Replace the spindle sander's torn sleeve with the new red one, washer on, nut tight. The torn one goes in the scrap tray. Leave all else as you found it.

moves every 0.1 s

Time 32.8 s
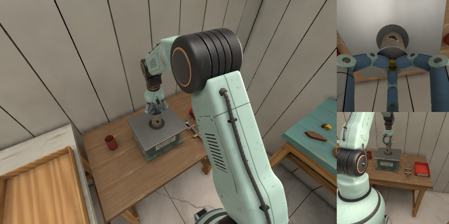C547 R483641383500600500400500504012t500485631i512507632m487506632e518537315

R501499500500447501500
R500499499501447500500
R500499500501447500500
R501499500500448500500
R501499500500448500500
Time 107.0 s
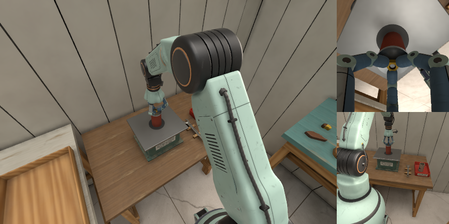C547 R484641384500600500571500430015t500484632i513507633m486507633e518537316

R500500500500464500500t500495500i505502500m496503500
R500500500500451500500t500492500i507504499m494505499
R500500500500446500500t500495500
R500500500500446500500i503503500m497502500
R500500500500445500500
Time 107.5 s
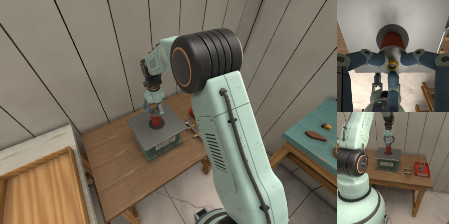C547 R484641384500600500599500516029t500477632i520511632m480511632e518537316

R500500500500445500500
R500500500500445500500
R500500500500446500500
R500500500499445500500
R500500500499445500500
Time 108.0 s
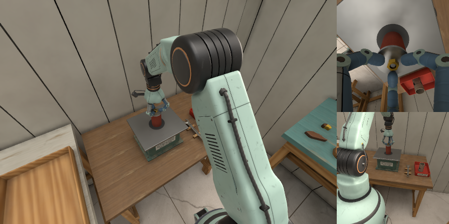C547 R484641384500600500535500594030t500477632i520511633m480511633e518537316

R500501500500445500500
R500500500500445500500
R500500500500445500500
R500500500500445500500
R500500500500446500500
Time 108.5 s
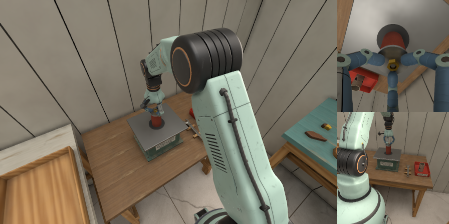C547 R484641384500600500437500577030t500477632i520511633m480511633e518537315

R500500500500446500500
R500500500500445500500
R500500500500446500500
R500500500500445499500
R500500500500445499500
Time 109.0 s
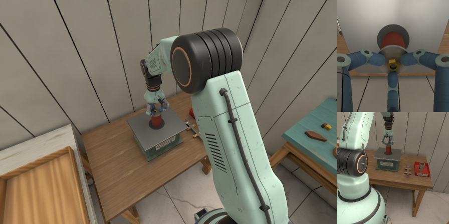C547 R484641384500600501401500484030t500477632i520511633m480511633e518537315

R500500500500445500500
R500500500500445500500
R500500500500445500500
R500500500500449500500
R500500500500468500500
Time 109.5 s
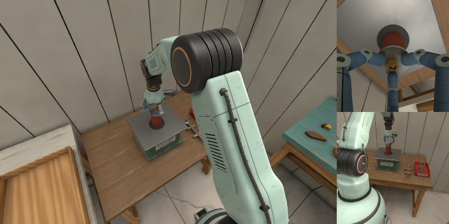C547 R484642384500600500453500412030t500477632i520511633m480511633e518537315

hold
hold
hold
Rt500505500i496497500m504498500
R500499500
Ri496497500m505498500
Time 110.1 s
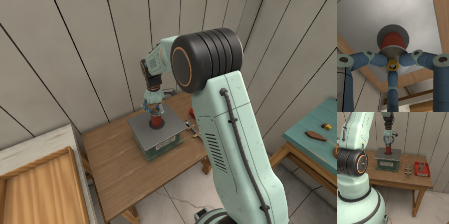C547 R484641384500600500461500408022t500481632i517509633m483510633e518537315

Rt500503500i495498500m505498500
Rt500503501i495498500m504498500
Rt500503500i495498500m504497500
Rt500504500i498499500m504497500
Rt500500499i499499499m501499499
Rt500501498i496498497m503498497
Rt500503497i494496495m505497495
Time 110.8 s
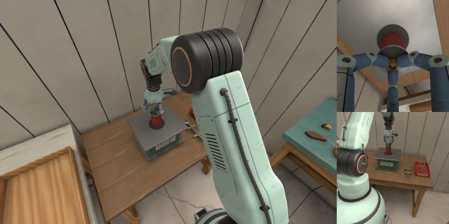C547 R484641384500600500461500408014t500484632i513507633m487508633e518537315

R500500500500512500500i494497496
R500500500500533500500t500503499m505497497
R500500500500547500500
R500500500500552500500
R500500500500553500500t500503498i494497496m506497496
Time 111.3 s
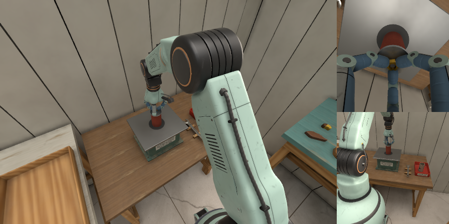C547 R484641384500600501409500458013t500485632i512507632m487507632e518537315

R500500500500552500500t500504498i493497496m507496496
R500500500500552500500i493496495
R501500500500553500500
R501500500500553500500
R500500500500554500500
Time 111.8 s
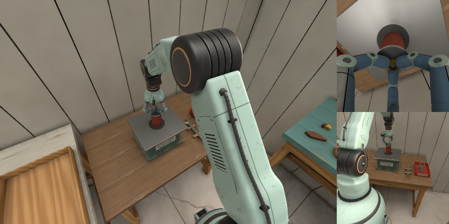C547 R484641384501600500416500554013t500485632i512507632m488508632e518537315

R500500500500553501500
R501500500500553501500
R501500500500553500500
R500500500500552500500
R500500500500553500500
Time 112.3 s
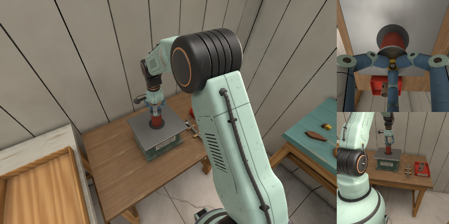C547 R484642384500600500500500600013t500485632i512507632m488507632e518537316

R500500500500553500500
R500500500500553500500
R500500500500553500500
R500500500500553500500
R500500500501553500500
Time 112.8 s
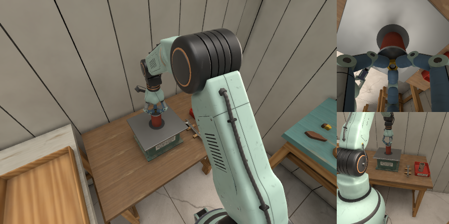C547 R484642384500600500585500553013t500485632i512507632m488507632e518537316

R500500500501553500500
R500500500500552500500i492497496
R500500500500553500500
R500500500500554500500
R500500500500552500500
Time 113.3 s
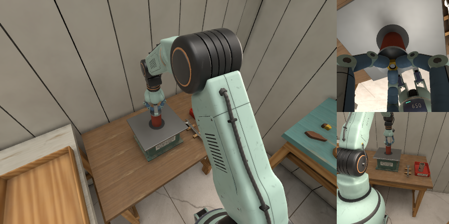C547 R484642384500600500590500456012t500485632i512507632m488507632e518537316

R500500500500552500500
R500500500500540500500
R500500500500519500500
Rt500503498i494497496m506497496
Rt500502498i495498497m505497496
R500500500500500500500
hold
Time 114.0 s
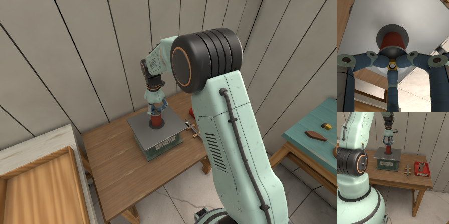C547 R484642384500600500561500420013t500485632i512507632m487507632e518537316

R500500500500499500500t500501500i497499499m503499499
R500500500500497500500t500501500i499500500m500500501
R500500500500492500500t500498500i502501500m498501500
R500500500500483500500t500496500i504502500m497502500
R500500500500471500500t500492500i507504499m494504499
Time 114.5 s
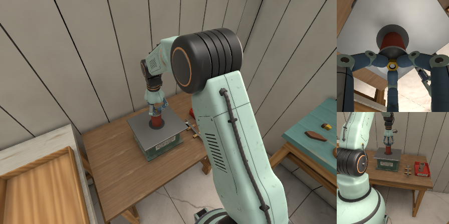C547 R484642384500600500575500434018t500482632i514508633m485508633e518537316

R500500500500457500500t500494501i507504500
R500500500500448500500t500497500i504502500
R500500500500446500500
R500500500500445500500
R500500500500445500500
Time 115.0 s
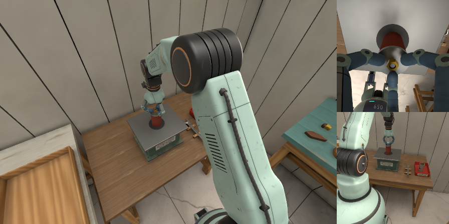C547 R484642384500600500596500527029t500478632i519511633m480511632e518537316

R500500500500446500500
R500500500500446500500
R500500500500445500500
R500500500500446500500
R500500500500446500500
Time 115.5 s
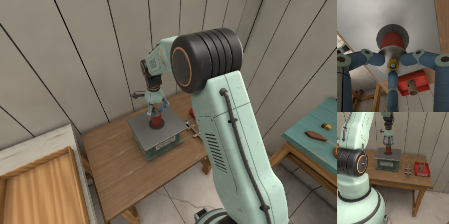C547 R484642384500600501526499597029t500478632i519511633m480511632e518537315

R500500500500445500500
R500500500500445500500
R500500500500445499500
R500500500500445499500
R500500500499445500500
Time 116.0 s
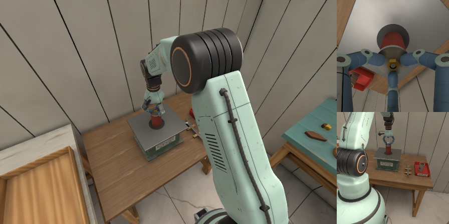C547 R484642384500600501429500570029t500478632i519511633m480511632e518537315

R500500500499445500500
R500500500500446500500
R500500500500445500500
R500500500500445500500
R500500500500445500500
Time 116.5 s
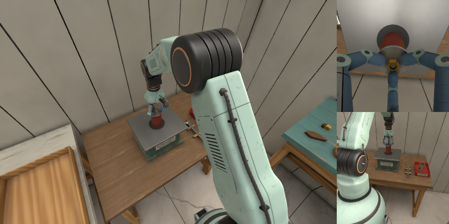C547 R484642384500600500404500474029t500478632i519511633m480511632e518537316

R500500500500446500500
R500500500500445500500
R500500500500445500500
R500500500500458500500
R500500500500480500500
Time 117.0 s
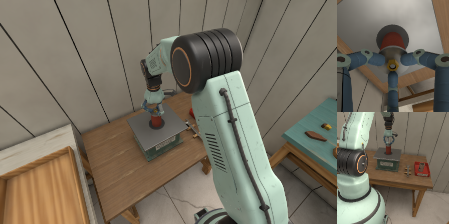C547 R484642384500600500460500408029t500478632i519511633m480511632e518537316

hold
hold
Rt500505500i496498500m504498500
R499500500
Rt500505500i496498500
Rt500504500i495498500m504498500
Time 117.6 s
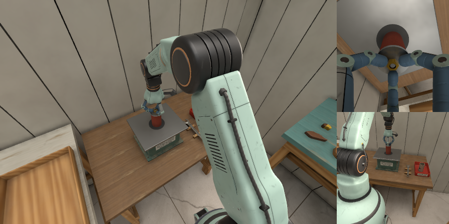C547 R483642384500600500461500408021t500482632i516509633m484510632e518537316

Ri496497500m504498500
Rt500503500i496497500m504498500
Rt500498500i500499500m504497500
Rt500499500i499499499m500499500
Rt500502498i496498497m502498498
Rt500504498i494497496m504497496
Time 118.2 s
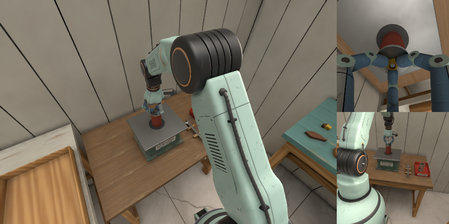C547 R483642384500600500461500408014t500484632i513507633m487507632e518537316

R500500501500503500500m504498497
R500500500500522500500m504498497
R500500500500542500500
R500500500500551500500t500503498i494497496m505497497
R500500500500553500500t500504498i493496496
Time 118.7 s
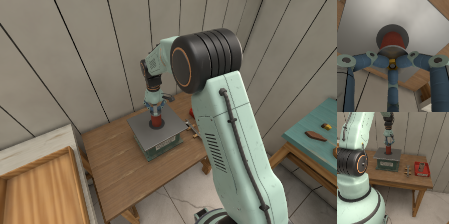C547 R483642384500600500414500449013t500485632i512507632m488507632e518537316

R500500500500553500500i493496495m506496496
R500499500500552500500
R500499500500553500500
R500500500500553500500
R500500500500552500500
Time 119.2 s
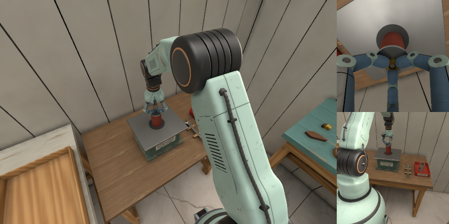C547 R483642384500600500411500545013t500485632i512507632m488507632e518537316

R500500500500553500500
R500500500500553500500
R500499500500553500500
R500499499500553500500
R500500499500553500500
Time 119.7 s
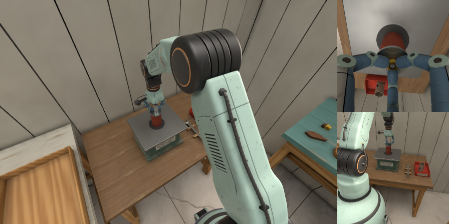C547 R483642384500600500490500600013t500485632i512507632m488507632e518537316

R500500500500553500500
R500500500500552500500
R500499499501553500500
R500499499501553500500
R500500499500553500500
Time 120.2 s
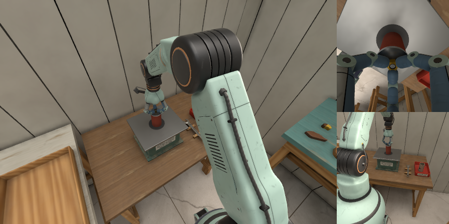C547 R484642384500600500579500562013t500485632i512507632m488507632e518537315

R499500500500553500500
R499500500500553500500
R499500500500552500500
R499500500500553500500
R499499500501553500500
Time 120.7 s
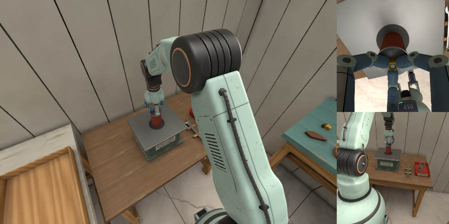C547 R484642384500600500594500466013t500485632i512507632m488507632e517537316

R499499500501553500500
R499500500500549500500
R499500500500531500500
hold
hold
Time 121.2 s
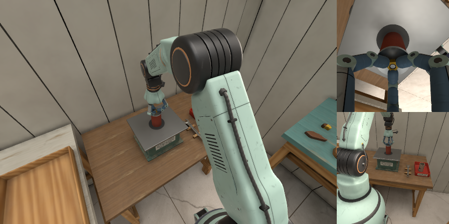C547 R483642384500600500560501420013t500485632i512507632m488507632e517537316

hold
R500499500500498500500t500502499i496498498m503498498
R500499500500495500500t500499500i499500500m501500500
R499500500500487500500t500498500i502501500m498501500
R499500500500477500500t500496500i504502500m496502500
R500500500500463499500t500493501i507503500m494504500
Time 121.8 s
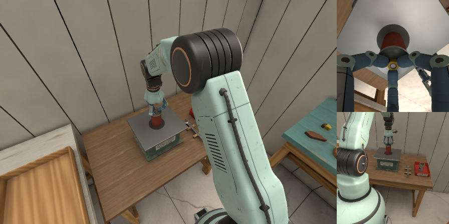C547 R483642384500600501575501434017t500483632i514509633m486508632e518537316

R500500500500451499500t500495500i507503499m494503500
R500500500499446500500t500497500i504502500
R500500500499446500500t500499500
R500500501500445500500
R500500500500444500500
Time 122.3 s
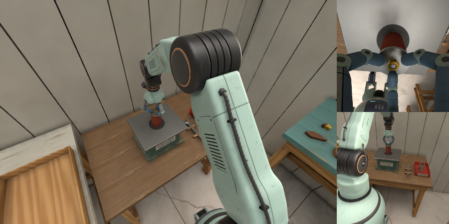C547 R483642384500600500596500526029t500478632i520511633m480511632e517537316

R500500500500445500500
R500500500500446500500
R500500500500446500500
R500500500499445500500
R500500500499444500500
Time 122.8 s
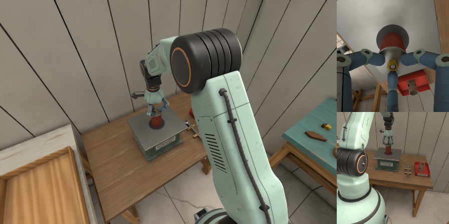C547 R483642384500600500526500597029t500478633i520511633m480511632e517537316

R500500500500445500500
R501500500500446500500
R500500500500445500500
R500500500500445500500
R500500500500445500500
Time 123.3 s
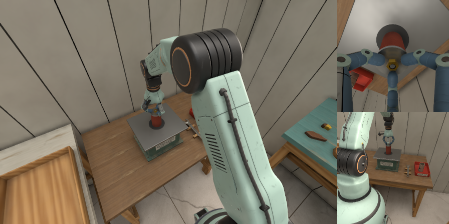C547 R483642384500600501429499570029t500478633i520511633m480511632e518537315

R500500500499446500500
R500500500500445499500
R500500500500445500500
R500500500500445500500
R500500500500445500500
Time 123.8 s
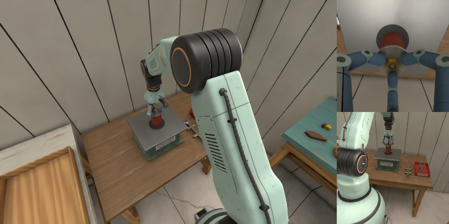C547 R484642384500600500403500474029t500478633i520511633m480511632e518537316

R500500500500445500500
R500500500500445500500
R500500500500449500500
R500500500500468500500
hold
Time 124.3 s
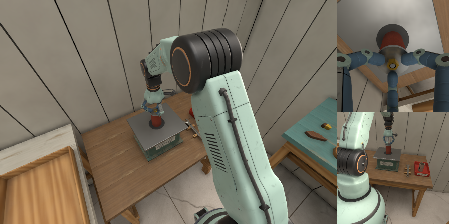C547 R483642384500600500460500408029t500478633i520511633m480511632e518537316

hold
hold
Rt500506500i496498500m504498500
hold
Ri496498500
Rt500504500i496497500m504498500
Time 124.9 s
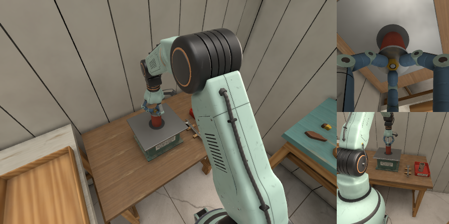C547 R483642384500600500461500408021t500483633i517510633m484509632e518537316

Rt500503500i496497500m504498500
Rt500503500i496497500
Rt500498500i495498500m504498501
Rt500500499i499500499m501500500
Rt500504497i494497495m505497496
Rt500509494i489494491m510494491
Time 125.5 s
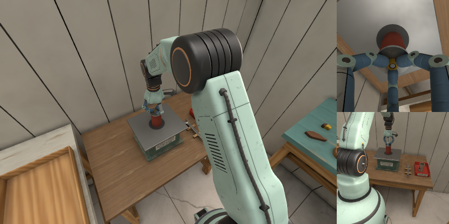C547 R484642384500600500461500408014t500484632i513507633m487507633e518537316

Rt500511493i486492489m513492489
hold
R500499500500511500500m513493491
R500499500500532500500m513494491
R500499500500546500500
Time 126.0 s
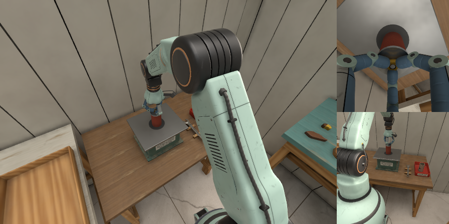C547 R484642384500600500442500419012t500486632i512507632m487507632e518537316

R500500500500550500500
R500500500500550500500
R500499500500550500500
R500499500500551500500
R500500500500550500500
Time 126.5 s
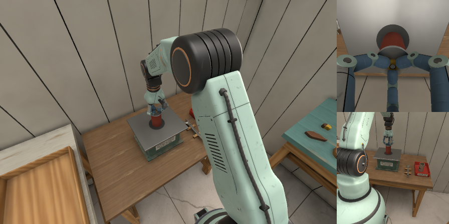C547 R484642384500600500400500501012t500486632i512507632m488507632e518537316

R500500500500551500500
R500499500500551500500
R500500500500550500500
R500500500500550500500
R500499500500551500500
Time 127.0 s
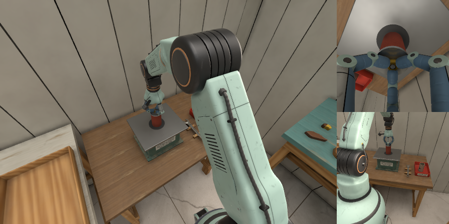C547 R484642384500600500444500583012t500486632i512507632m487507632e517537316

R500500500500551500500
R500500500500551500500
R500500500500550500500i488492491m514495491
R500500500500550500500
R500500500501551500500
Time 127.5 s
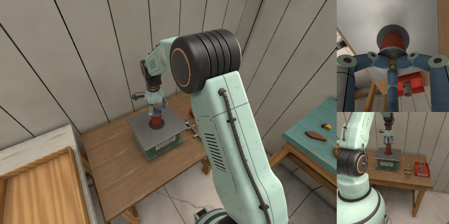C547 R483642384500600500536500593012t500486631i512507632m488507632e517537316

R500500500501551500500
R500499500500551500500
R500500500500550500500
R500500500500550500500
R500500500500550500500
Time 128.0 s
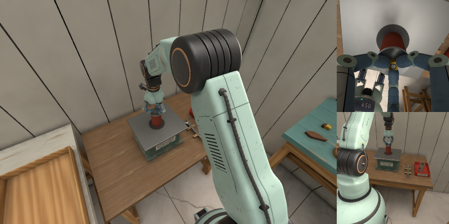C547 R484642384500600500597500524013t500486632i513507632m489509632e517537316

R500500500500551500500
R500500501501539500500i485494489m512491490
R500500501500519500500
Ri483495489m511489490
R500501500500501500500
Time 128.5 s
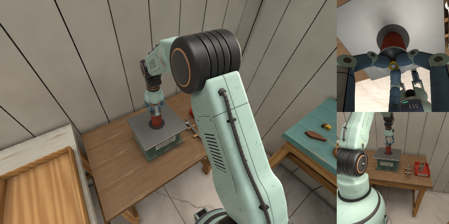C547 R483642384500600500595500470014t500486632i515505633m490511632e517537316

Ri482496489m510488490
hold
R500500500t500505497i491498495m506493495
Rt500500499i500499500m501500500
R500496500t500498500i502501500m498501500
R500489500t500496500i504502500m496502500
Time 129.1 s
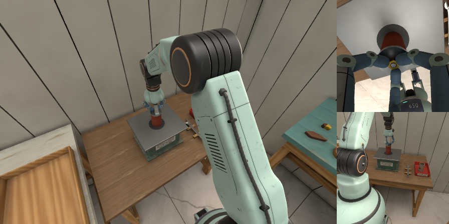C547 R483641384500600500595500469015t500485632i516505633m490512633e517537315

R501488500t500492501i506505500m492503500
R501493500t500494500i504505500m493501500
Rt500496500i502504500m495499500
Rt500499500i500502500m497498500
hold
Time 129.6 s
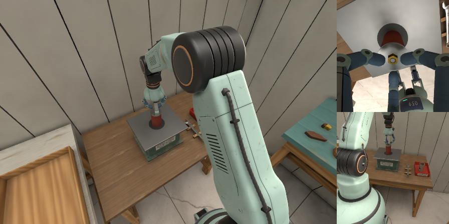C547 R484638384500600500595500469029t500478632i520510633m481512633e518536314

Rt500497503i501502502m497500503
Rt500485511i512508510m487507511
Rt500466516i531519516m468518516
Rt500454513i545526512m455526512
Rt500458504i540523504m460523504
Rt500471498m475514498
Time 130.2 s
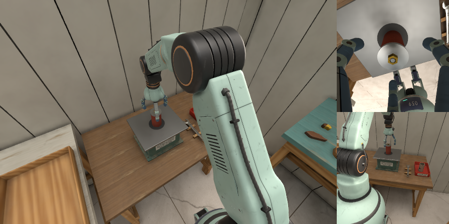C547 R484638384500600500595500469123t500432650i561535649m439535650e518536314

hold
hold
hold
R500492500t500512500i490495500m510494500
R500485500t500513500
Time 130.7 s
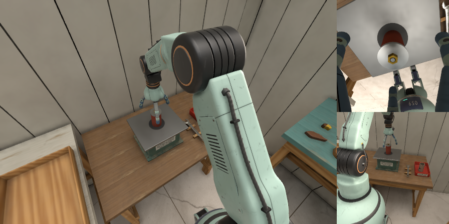C547 R484637384500600500595500469142t500420647i569540647m431540648e518535314

R503485500500497500500i491495499m508495499
R508489501500492500500t500507499i492495499m507496499
R518491503500481500500t500506499i492495499m508495499
R527493504500469500500t500505500i490494500m509495500
R532495505500459500500t500506500i490494500m510495500
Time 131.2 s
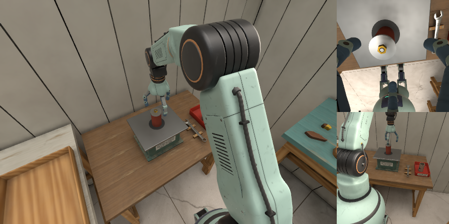C547 R491631385500600501600500498109t500436646i553531646m446531647e523532312

R533496506500453500500t500507500i489494500m510494500
R534498506499449500500t500508500i490494500m510494500
R534500506500450500500t500508500i490494500m510494500
R534503505500450499500t500508500i490494500m510494500
R533505505500449499500t500508500i490494500m510494500
